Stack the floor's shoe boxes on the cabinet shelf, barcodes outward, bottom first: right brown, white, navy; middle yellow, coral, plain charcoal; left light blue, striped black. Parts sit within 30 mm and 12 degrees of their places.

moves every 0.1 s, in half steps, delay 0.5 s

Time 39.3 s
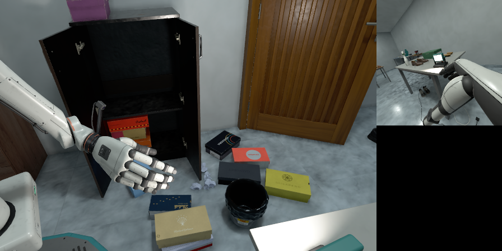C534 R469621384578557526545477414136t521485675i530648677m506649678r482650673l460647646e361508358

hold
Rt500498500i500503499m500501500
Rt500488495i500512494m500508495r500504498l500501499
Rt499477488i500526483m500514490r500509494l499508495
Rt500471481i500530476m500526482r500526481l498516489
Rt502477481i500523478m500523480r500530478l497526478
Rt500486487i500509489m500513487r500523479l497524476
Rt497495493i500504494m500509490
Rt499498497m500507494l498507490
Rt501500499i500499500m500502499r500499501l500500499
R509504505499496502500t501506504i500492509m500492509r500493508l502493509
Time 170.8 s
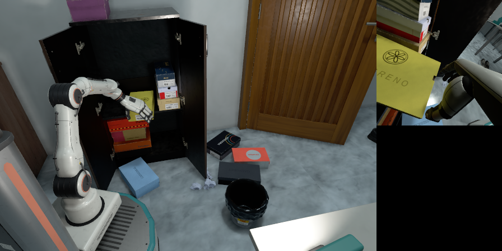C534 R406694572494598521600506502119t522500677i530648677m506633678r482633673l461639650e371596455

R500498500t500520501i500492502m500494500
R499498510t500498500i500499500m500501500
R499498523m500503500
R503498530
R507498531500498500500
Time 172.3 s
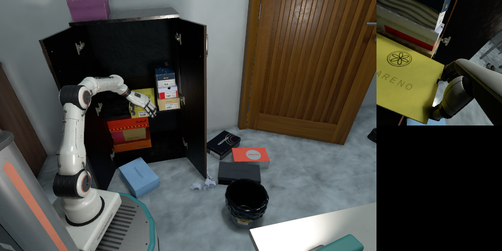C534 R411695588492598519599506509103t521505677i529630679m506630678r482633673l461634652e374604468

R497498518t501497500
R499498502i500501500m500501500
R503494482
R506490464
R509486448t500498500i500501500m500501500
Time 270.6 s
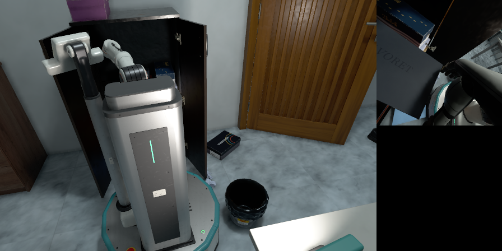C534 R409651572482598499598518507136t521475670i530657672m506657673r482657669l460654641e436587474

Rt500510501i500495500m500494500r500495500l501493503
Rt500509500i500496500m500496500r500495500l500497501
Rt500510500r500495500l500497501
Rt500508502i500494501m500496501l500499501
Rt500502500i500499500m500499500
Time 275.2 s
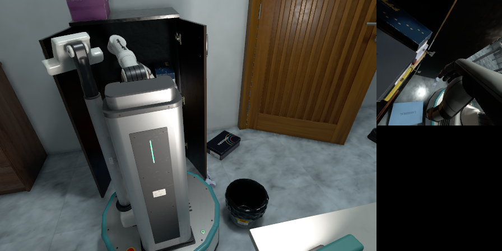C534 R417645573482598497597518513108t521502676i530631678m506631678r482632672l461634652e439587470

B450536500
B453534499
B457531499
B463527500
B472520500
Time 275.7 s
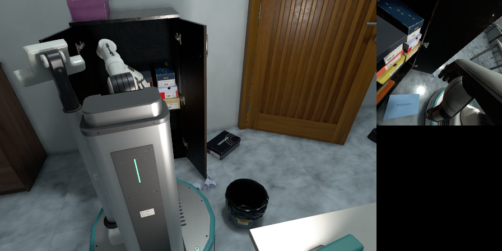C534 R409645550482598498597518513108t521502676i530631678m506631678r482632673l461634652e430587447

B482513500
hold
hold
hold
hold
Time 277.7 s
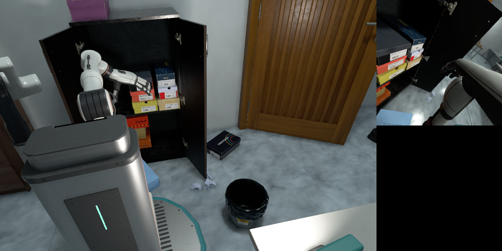C534 R412640543506599515591488540136t521472668i530660670m506661670r482660666l461658639e416588419

R503476559513472479500t500499498m500501499l499502497
R499478558513472479500
R496480555512474481500
R492482554510472480500
R489484551508472479500l500500501
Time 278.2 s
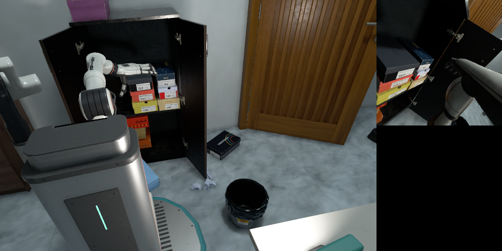C534 R418633563521593530575465556136t521452654i530680652m506680654r482679650l457675622e415589423

R486486548508472479500
R481490544508470479500
R477494541508470479500
R476498539506470481500
R475500536504470480500
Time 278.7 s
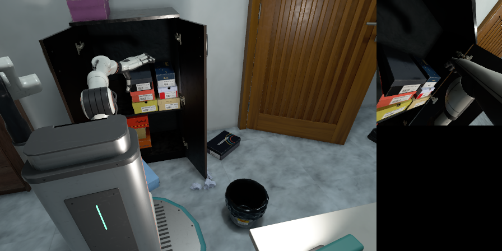C534 R418627580530585544549447569136t521451652i530681651m506681653r482682647l457677619e415589426

R472504531503470482500
R471508527501470482500
R470512524501470482500
R468514522499470481500
R468520516497470482500
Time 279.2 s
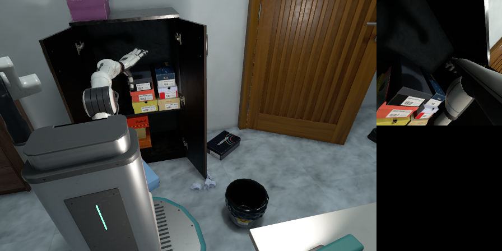C534 R412625593532576556517437576136t521451652i530681651m506681653r482682647l457676620e415590430

R469522514497470482500
R470526510496470484500
R469528505496470484500
R457522496496470486500
R443514487497468491500
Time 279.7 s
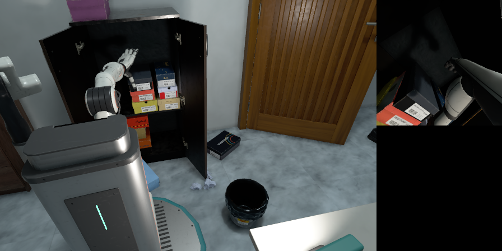C534 R404628601530570565483437576136t521451652i530681651m506681653r482682647l457676620e416592433

R439508482496466493500
R444512479495466490500
R462528480493468488500
R478544483492472485500
R489554482490472484500
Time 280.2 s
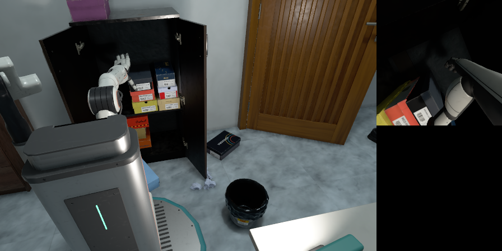C534 R394635604523568569453446569136t521451652i530681651m506681653r482682647l457676620e416593436

R492556477489472482500
R497560474487470481500
R498560470486472483500
R503560468486474483500
R507562462484472483500
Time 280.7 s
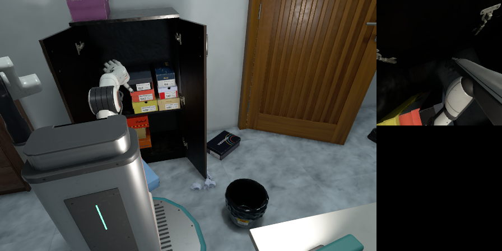C534 R381642599511570571428457554136t521451652i530681651m506681653r482682647l457676620e417593437

R512562460484472483500
R515560458482474484500
R519562456482474484500
R521566456480474484500
R517576470480474484500
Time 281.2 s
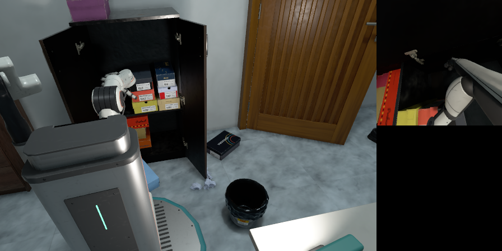C534 R379659592505576565409477535136t521451652i530681651m506681653r482682647l457676620e418595441

R513590485481476486500
R506600495483480489500
R501602504484482491500
R498602506485482494500
R499604502485482494500
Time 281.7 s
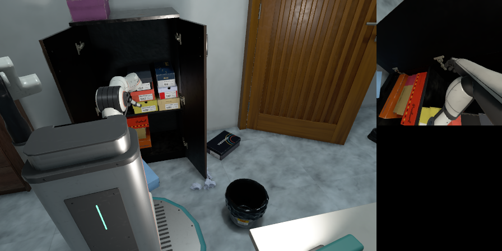C534 R383678580503584554401496512136t521451652i530681651m506681653r482682647l457676620e420597445

R501600498487482494500
R502602494487482494500
R503602490487484494500
R504602487487484496500
R505600483489482497500
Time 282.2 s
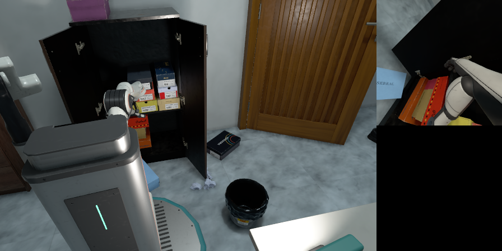C534 R384706578503592540401507490136t521451652i530681651m506681653r482682647l457676620e419609462

R508594479489484497500
R504556487492490498500
R501516496
hold
R501498498
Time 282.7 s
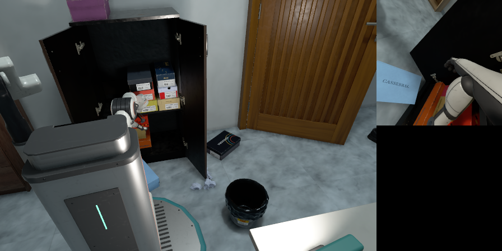C534 R384735576502596528404510472136t521451652i530681651m506681653r482682647l457676620e418626477

R501504496
R504540487494494498500
R507580475489486497500
R510600467487482496500
R510598466487482496500
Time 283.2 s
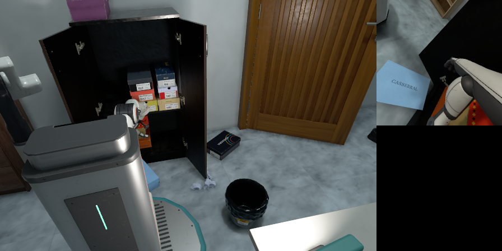C534 R385748573502597523407510464136t521451652i530681651m506681653r482682647l457676620e418635482

R509590463489484497500
R510584461488486498500
R508570465490488499500
R506556466492488498500
R504540474494492498500
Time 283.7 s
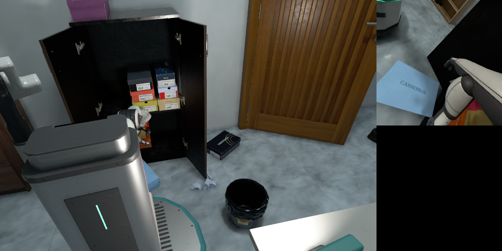C534 R387766567502599515412509453136t521451652i530681651m506681653r482682647l457676620e417646487

R501528482496494499500
R501514490
R500506494
hold
hold
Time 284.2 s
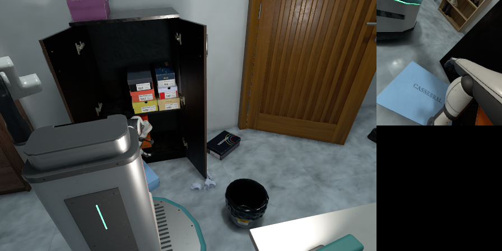C534 R389786556503600505419505442136t521451652i530681651m506681653r482682647l457676620e417662491

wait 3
R502516501
R501534502
R502550501
R501552502
R501548502
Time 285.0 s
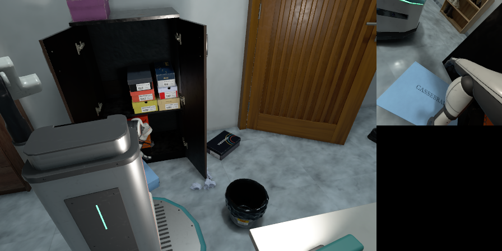C534 R389789554503600504420505440136t521451652i530681651m506681653r482682647l457676620e416665491

R499540502
R499532502
R500526500
R500522500
R500520500
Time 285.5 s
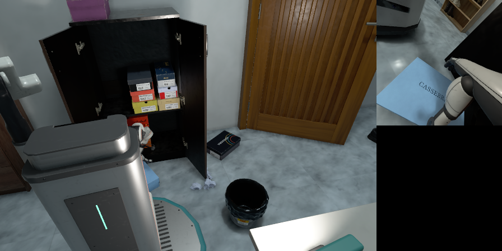C534 R389799555503600503420505440136t521451652i530681651m506681653r482682647l457676620e416675492

R500512500
hold
hold
R500498500
hold
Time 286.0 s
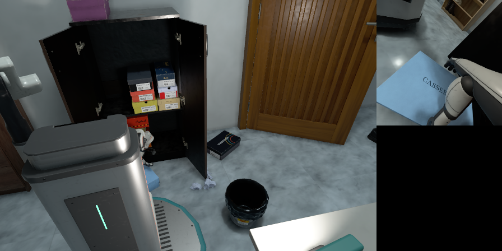C534 R389808555503600504420505440136t521451652i530681651m506681653r482682647l457676620e416685491

Rt500506503i500495505m500495505r500495505l502496504
hold
Rt500499500i500494505m500495505r500495505l501497503
Rt500498499i500495505m500495505r500495505
Rt500498499i500495505m500495505r500495505l500500501
Ri500495505m500495505r500495505l499503497
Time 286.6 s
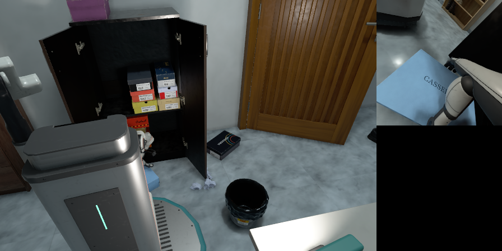C534 R389810555503600504420505440136t521451652i530681651m506681653r482682647l457676620e416687491

Ri500499500m500495505r500494505l499503496
Ri500498501m500499500r500493505l500499501
Rt500504503i500496502m500499499r500495503l501498503
Rt500506504i500496503r500499500l501498503
R502500501t500505503m500499500r500499500
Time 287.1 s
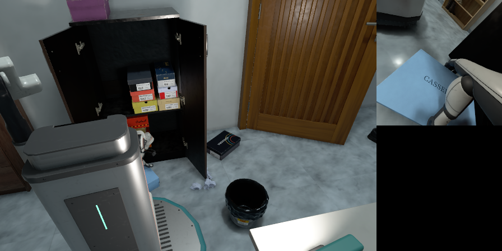C534 R389810555503600504420505440136t521452653i530673660m506673661r482674656l458672624e416687491

R500504500
R501506498i500497501r500499500l500499501
Rl500498502
hold
Rl500498502
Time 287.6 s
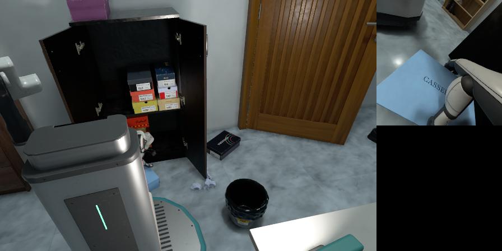C534 R389810555503600504420505440136t521453653i530671662m506670663r482669661l459671627e416687491

Rr500499500l500498502
R501502498t500502501i500498501r500499500l500499500
R501500498t499500500i500500501m500500501r500500501l500501499
R501498498t500499499i500501499m500501499r500501499l500503497
R501494498t500497498i500502498m500502498r500502498l499505495
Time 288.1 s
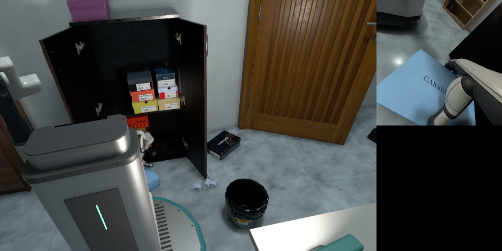C534 R389810555504600505420506440136t522454653i530671661m506670663r482669660l460666632e416687491

Rt500497498i500502497m500503497r500503497l499505495
R500496500t500496497i500504496m500504496r500504497l498506494
Ri500507493m500508492r500508492l498507493
Rt500499500m500507493r500507492l497510489
Rt500502501i500504496r500507493
Rt500503502i500497503m500497503r500497504l502495506
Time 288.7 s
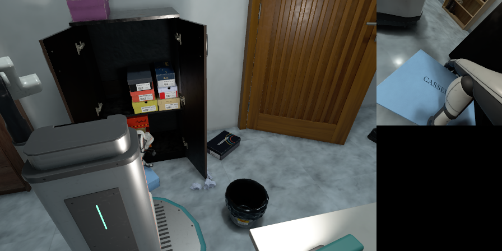C534 R390810555504600504420505440136t521452652i530672660m506671662r482670658l460665633e416686491

Rt500505503i500495505m500495505r500496505l502495506
Rt500506504i500495505m500495505r500494505l501496505
Rt500505505i500495505m500495505r500494505l501496504
Rt500501503i500495505m500495505r500495505l501495505
Rt500499499i500495505m500495505r500495504l501496504
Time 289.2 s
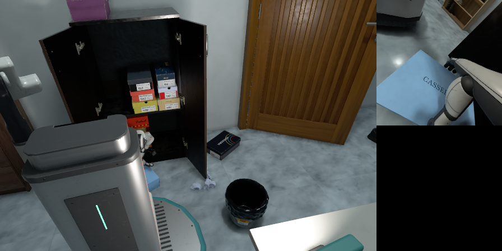C534 R390809555503600504420505440136t521450651i530680652m506680653r482680649l457676621e416687491

Ri500494505m500495505r500495504l500495504
Ri500499499m500495504r500495504l500494505
Ri500497501m500499500r500495505l500496503
Rt500508505i500493503m500498499r500499501
Rt500516510i499488506m500495500r500496501
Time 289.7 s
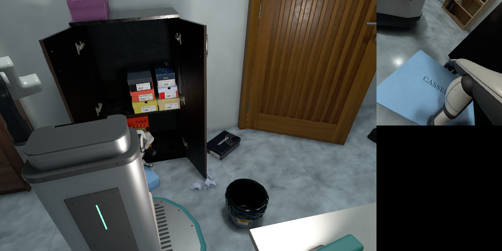C534 R390809555503600504420505440136t521455656i530672660m506672662r482672657l460667631e416686491

Rt500520512i499486506m500493502r500494502
Rt500514509i499489505m500494502r500496501
Ri500488506m500493503l500499501
Rt497507502i500483508m500489504r501493503
Rt496506501i500480509r501492503
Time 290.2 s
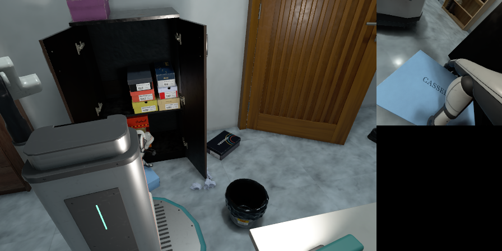C534 R389809555503600504420505440136t521454654i530668663m506668665r482667663l460660636e416686491

hold
Rt495506501i500479509m501486504r501491503
hold
R498504491i500477509m501485504
R509504476496506505500
R521506458494510505500t495507502i500476510m500485505
R532508443494514505500
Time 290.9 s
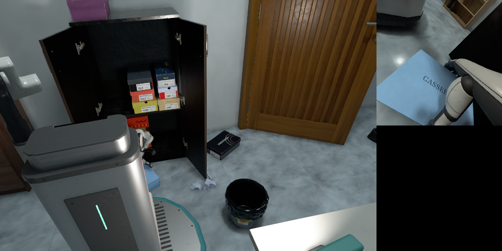C534 R390809556505600505420507440136t524464663i530672662m505671664r482670660l460659637e416685491

R537508438494520507500t500507502i500476510m500483505r501490504
R533510445494524507500
R522510461496526507500t503506502r500489504
R513510470496530507500t505506501i499476509
R509510478494530507500
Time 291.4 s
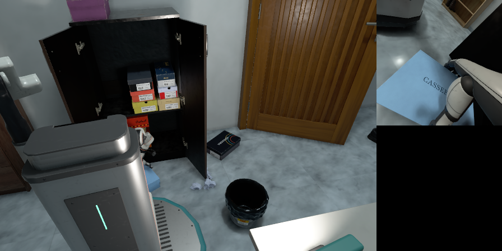C534 R392809553506600505418508443136t519464663i530671662m506671664r482671660l460659637e417678492

R506512481494530507500t506506502i498476509m499483505r499489505
R505512485496532507500
R506512485497534510500t508506502r499488505
R507512483497534510500
R505512483496534507500
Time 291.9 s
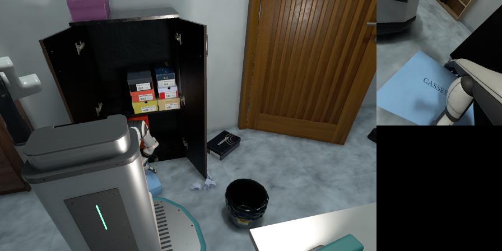C534 R399809543507600505410508458136t516464663i531670663m507670665r483670660l460659637e422664491

R505512483496534507500t507506502i498475510m499483505r499488505
R505512485497534510500
R505512485498536508500
R505512485498536508500
R505512485500536508500
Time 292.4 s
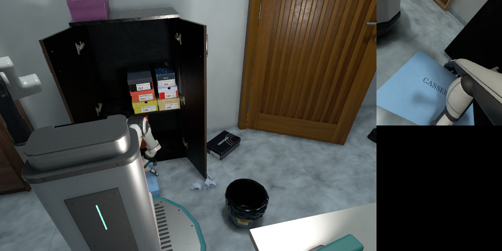C534 R401808541508600503403508478136t518464663i531669663m506670665r483670661l460659637e425658490

R505512485500534508500
R505512485500534508500
R504512487500534508500
R506512487500536508500
R506512485500536508500
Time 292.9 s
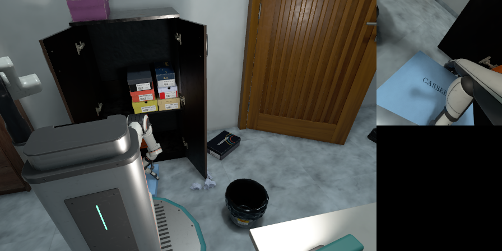C534 R402808538508600500400508501136t520464663i530669664m506669666r482669661l460659637e427654489

R505512485502534509500
R504512487502534509500t502518507i499482507m500489502r500494502
R504512487502534509500
R504512487502536509500
R505512489502536507500t508518507m499488503
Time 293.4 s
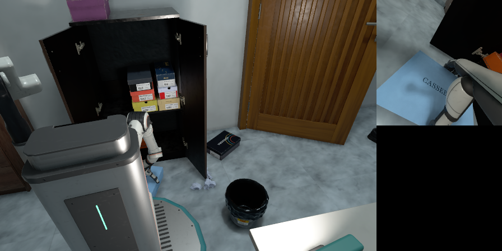C534 R403808536508600499403508524136t521463663i530669664m506669666r482669661l460659637e428649488

R505510489504534507500t511518507
R503510489504534507500
R503510489504534507500
R503510489504534507500
R505510491504534507500
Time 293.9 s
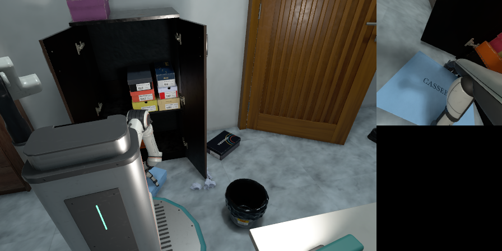C534 R405809534507600497411508546136t515464663i531669663m507670665r483671660l460659637e429646487

R505510491504534507500t509517507i498481508m498487504r498492503
R505510491505534506500
R503510489505534506500
R505510491507534506500
R505510491507534506500
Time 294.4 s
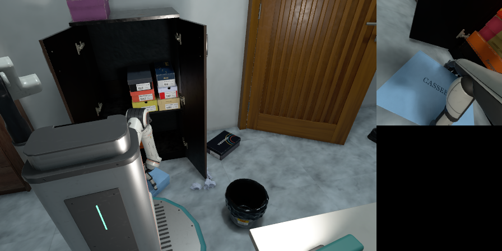C534 R407809532507600495424508565136t518464663i531670663m506670665r483670660l460659637e429644486

R505510491505534504500
R505510491505534504500
R505510491507534504500
R505510491507534504500
R504510493505534504500t509517506m499488503
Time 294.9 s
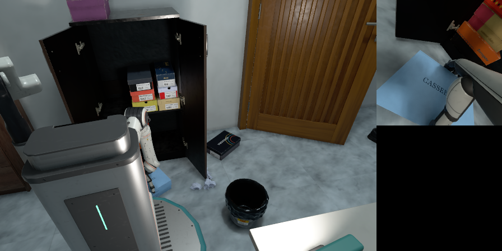C534 R408809530505600494441508581136t520463663i530670663m506670665r482670660l460659637e427642485

R505510491508534502500
R505510491508534502500
R504510493508534502500t501518507i499481508m500488503r500494502
R504510493508534502500
R506510493508536500500
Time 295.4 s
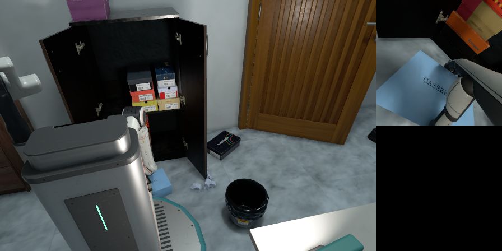C534 R410809528503600493461508592136t520463663i530670663m506670665r482670660l460659637e425641485

R506510493508536500500t506518507
R506510493506534500500
R506510493506534500500t510518507
R507510492508534500500
R507510492507534498500t510518507m498488503
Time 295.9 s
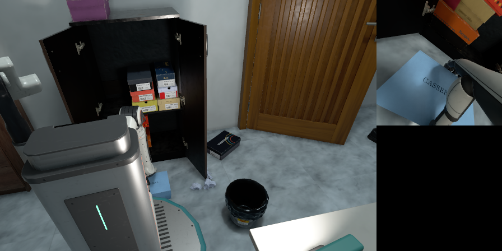C534 R411809526501600492483508598136t518464663i531670663m506670665r483670660l460659637e422640484

R506510493507534498500
R506510493507534498500
R506510493507534498500
R506510493507536498500
R507510492507534498500
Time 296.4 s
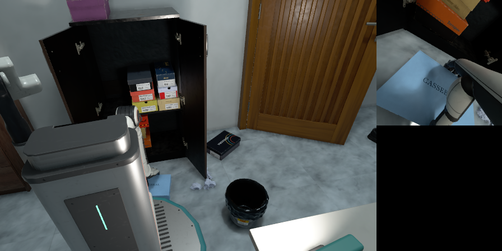C534 R413809525499600492506508600136t519464663i531670663m507670665r483671659l460659637e418639484

R509510492507534496500
R508510494507534496500
R503510497506526495500
Rt508518507i497482507r498494503
R500510500
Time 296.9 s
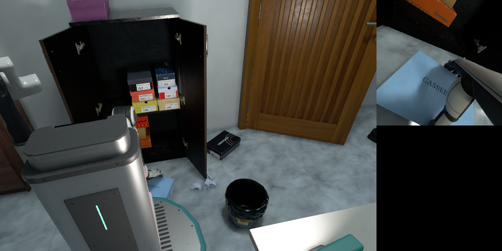C534 R414809523497600492528508596136t521464663i531670663m506670665r483670660l460659637e413639484

hold
hold
R505510497507522496500
R507510496507532496500
R508510494507536496500
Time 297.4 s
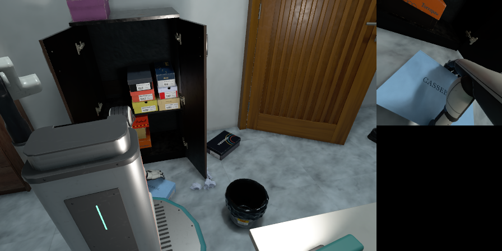C534 R415809522496600493543508590136t521464663i531670663m506670665r482670660l460659637e410639483

R508510494506536495500
R507510492506534495500
R507510492506534495500
R509510492506534495500
R508510494506532493500
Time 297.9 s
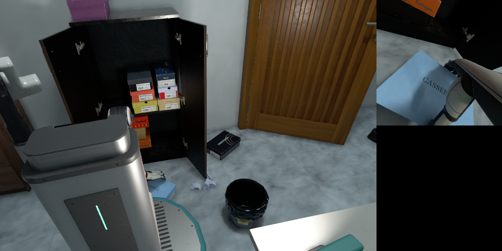C534 R416809521496600493551508585136t523464663i530670663m506670665r482670660l460659637e409639483

R506510493504528493500
R506510495504524495500t504513506i499486506m499491503r500495502
Rt501504503i500495502m500497501r500498501
Rt501500500i500501500m500501500r500501500
Rt501500500i499502499m500502499r499502499l500502499
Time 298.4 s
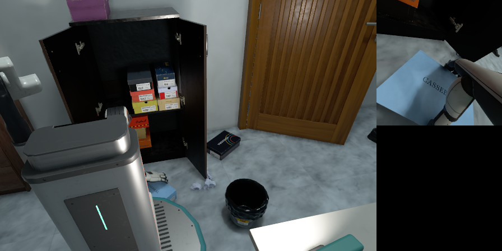C534 R418809520494600495569508572136t523464663i530670663m506670665r482670660l460659637e406640483

Rt501498499i499502498m499502498r500502498l500503498
Rt500497498i499501498m499502497r500501498l500503497
Rt500496496i499504495m500505494r500503496l500506495
Rt499492488i500509490m500509490r500510490l497514486
Ri500507492m500507492r500507492l496515485
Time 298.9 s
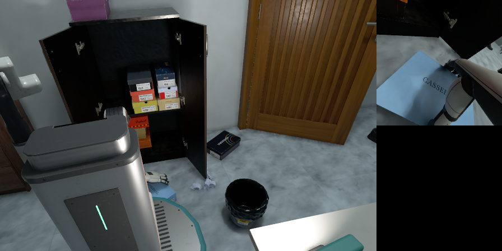C534 R419809519494600495576508565136t523462663i531672662m506672664r482672659l460659637e404640483

Rt500497493i500503496m500503496r500505494
Rt502498498l499503496
hold
R500496500t502497498l500501499
R500480500
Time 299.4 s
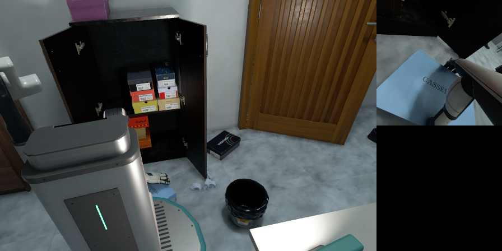C534 R419810519495600496578506563136t521453654i530680653m506680655r482680651l459671627e403642483

R500460500
R502444501
R502440499
R501438498
R500440500
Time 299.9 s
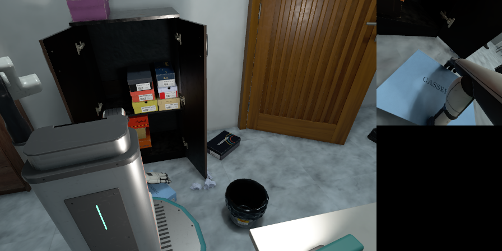C534 R419810519496600497578505563136t521452652i530681651m506681653r482682647l457677619e402642483

R500452500
R500466500
R501482498
R500492500
hold
